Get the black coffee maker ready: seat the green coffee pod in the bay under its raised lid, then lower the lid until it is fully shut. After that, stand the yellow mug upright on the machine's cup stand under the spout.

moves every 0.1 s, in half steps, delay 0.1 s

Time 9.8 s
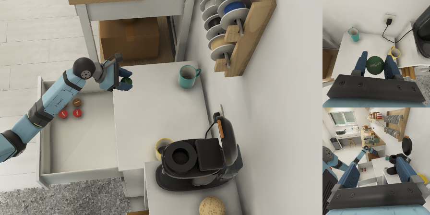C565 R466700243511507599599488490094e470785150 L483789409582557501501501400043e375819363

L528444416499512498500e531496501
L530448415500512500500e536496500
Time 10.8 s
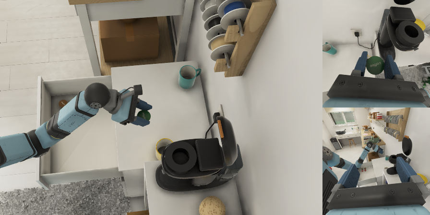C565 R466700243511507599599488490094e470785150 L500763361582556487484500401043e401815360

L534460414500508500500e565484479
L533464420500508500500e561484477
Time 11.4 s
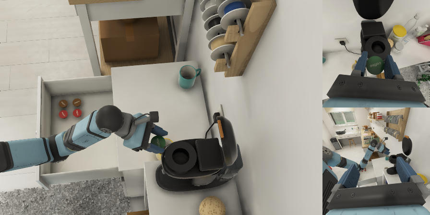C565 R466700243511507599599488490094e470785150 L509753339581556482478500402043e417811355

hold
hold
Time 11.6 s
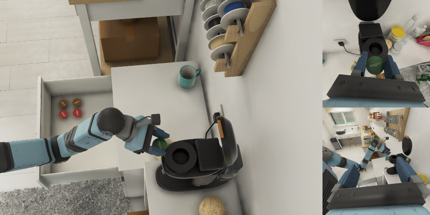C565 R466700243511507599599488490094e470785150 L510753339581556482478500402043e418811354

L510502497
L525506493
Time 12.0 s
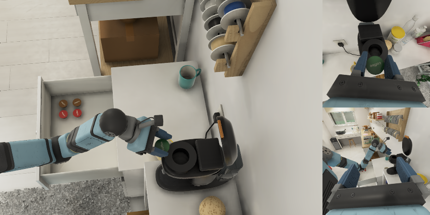C565 R466700243511507599599488490094e470785150 L514754338581556482478500402043e420810353

L557514485500496500500e527492479
L547518488e518498478
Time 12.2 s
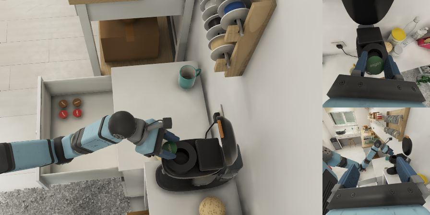C565 R466700243511507599599488490094e470785150 L522756336581556483479500402043e423809351

L529520492
L513520497
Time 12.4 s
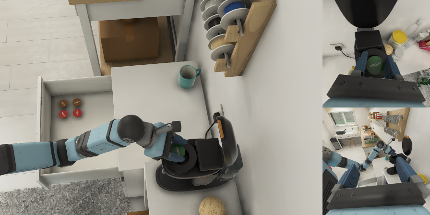C565 R466700243511507599599488490094e470785150 L526758335581556483480500402043e424809350

L507522499
L503522500
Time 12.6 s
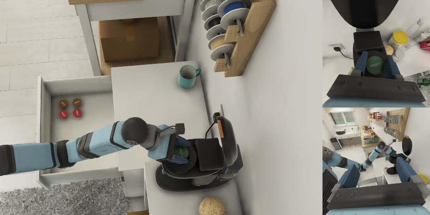C565 R466700243511507599599488490094e470785150 L526760335581556483480500402043e423810349

L500518500
L500514500500500500511
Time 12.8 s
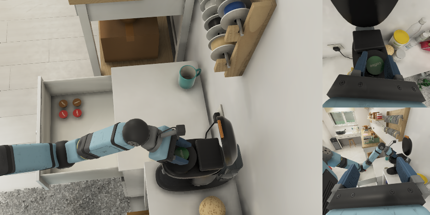C565 R466700243511507599599488490094e470785150 L527762335581556483480500402043e422811349

L500508500
hold
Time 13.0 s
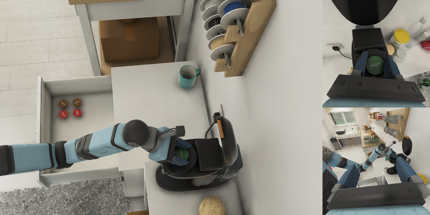C565 R466700243511507599599488490094e470785150 L527763335581556483480500402054e421811349

L500500500
hold
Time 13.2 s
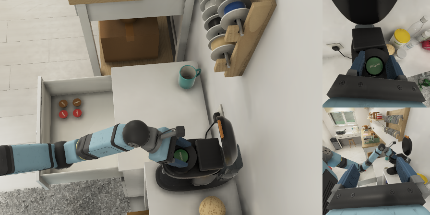C565 R466700243511507599599488490094e470785150 L527764335581556483480500402054e421811349

hold
L500488500
L500470500500500500492
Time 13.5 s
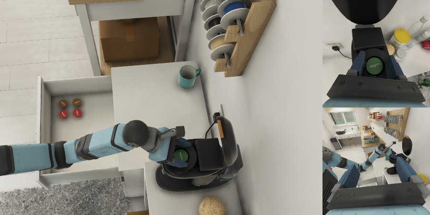C565 R466700243511507599599488490094e470785150 L527763335581556483480500402054e422811349

L503444500e538474500
L507424499500500500480e551456516
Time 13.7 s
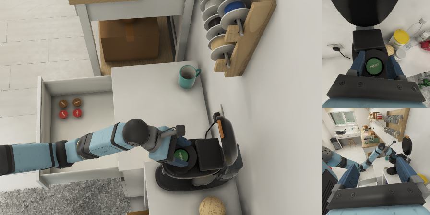C565 R466700243511507599599488490094e470785150 L527759335581556483480500402054e426808350

L514408499500498500500e556434545
L521400501500496500488e559418558
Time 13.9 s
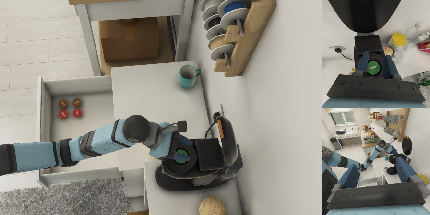C565 R466700243511507599599488490094e470785150 L528747335581556484480500402034e432801354

L528400503500496500500e559410558
L532402502500496500487e558410541
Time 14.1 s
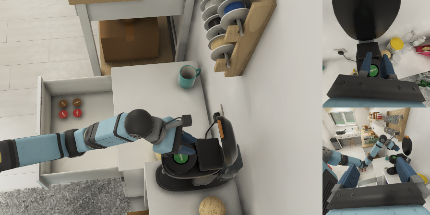C565 R466700243511507599599488490094e470785150 L532735335582556485482500402022e439791361

L535402503500494500500e554406536
L535402503500494500491e553408522
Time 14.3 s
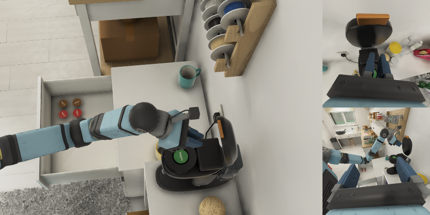C565 R466700243511507599599488490094e470785150 L535727335582556487484500401009e445780365

L539410504
L548424503
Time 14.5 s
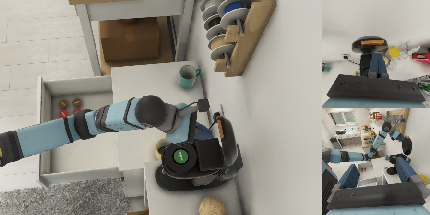C565 R466700243511507599599488490094e470785150 L539717336582556489486500401000e451771365

L552458505
L552492505499498498500
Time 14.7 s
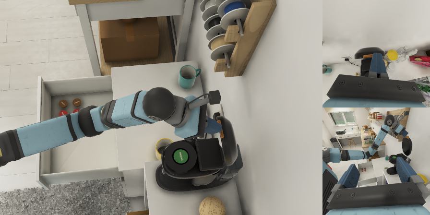C565 R466700243511507599599488490094e470785150 L546709336582557488486500401000e455765364

L541516506
L524526504
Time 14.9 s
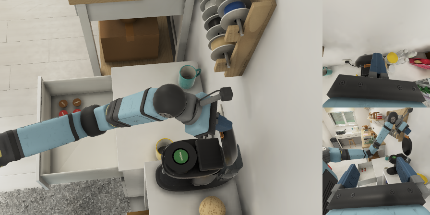C565 R466700243511507599599488490094e470785150 L550709337582556489487500401000e455764363

L492526499e489526499
L461520496e479534506
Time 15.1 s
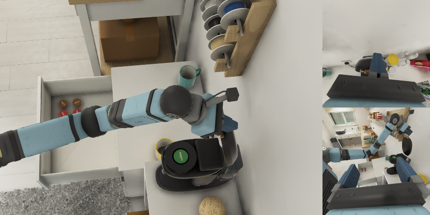C565 R466700243511507599599488490094e470785150 L551713337582556489487500401000e454766363

L439524495e470540516
L428530496e464544519
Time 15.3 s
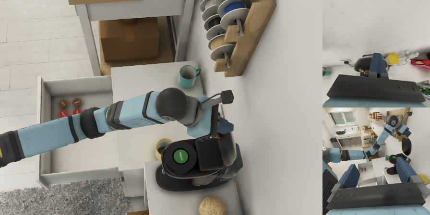C565 R466700243511507599599488490094e470785150 L546714336582556489487500401000e451771364

L427536494e459548520
L428538493e450538537
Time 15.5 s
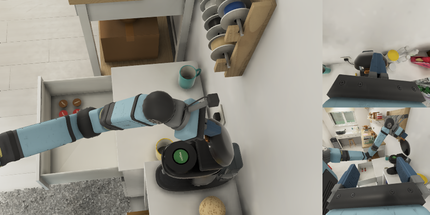C565 R466700243511507599599488490094e470785150 L535719336582556489487500401000e447776366

L431544494e443530550
L433552497e441536542
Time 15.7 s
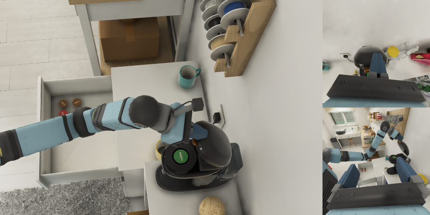C565 R466700243511507599599488490094e470785150 L530722335583555489487500401000e440779372

L441558496e442546526
L446562497e440548517
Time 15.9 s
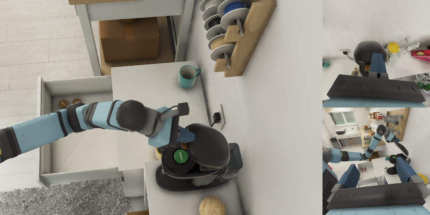C565 R466700243511507599599488490094e470785150 L522728334582555489487500401000e434784375

L455568498e437548514
L462570497e438548509
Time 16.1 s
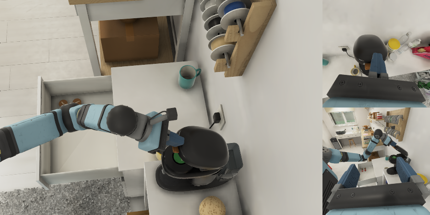C565 R466700243511507599599488490094e470785150 L517735334582555489487500401000e427790376

L470564498e444540506
L478558497e450534504
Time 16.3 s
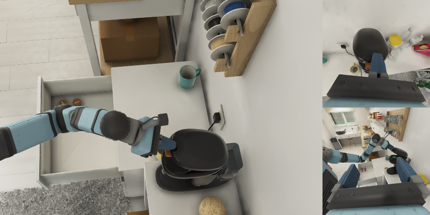C565 R466700243511507599599488490094e470785150 L512745334582556489487500401000e420794377

L485552497e456528502
L489550499e460526501
